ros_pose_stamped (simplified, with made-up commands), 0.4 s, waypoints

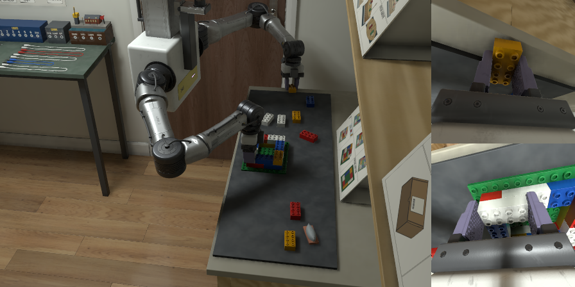R 437 -278 54, 1 1 -100, -16 99 0, 62. L 463 302 26, 3 -18 -98, 92 39 -4, 30. Base. Camera 829 -1657 1119, -29 76 -58, 94 33 -3
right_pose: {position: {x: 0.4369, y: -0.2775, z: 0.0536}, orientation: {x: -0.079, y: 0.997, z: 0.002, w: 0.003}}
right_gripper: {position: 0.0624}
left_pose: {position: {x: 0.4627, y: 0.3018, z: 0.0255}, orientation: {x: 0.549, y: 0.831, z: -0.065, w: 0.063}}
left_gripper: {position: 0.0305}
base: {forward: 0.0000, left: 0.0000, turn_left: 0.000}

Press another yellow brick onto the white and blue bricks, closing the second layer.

right_pose: {position: {x: 0.4362, y: -0.2768, z: 0.0526}, orientation: {x: -0.079, y: 0.997, z: -0.001, w: 0.000}}
right_gripper: {position: 0.0774}
left_pose: {position: {x: 0.4627, y: 0.3022, z: 0.0251}, orientation: {x: 0.549, y: 0.831, z: -0.064, w: 0.064}}
left_gripper: {position: 0.0214}
base: {forward: 0.0001, left: 0.0000, turn_left: 0.000}
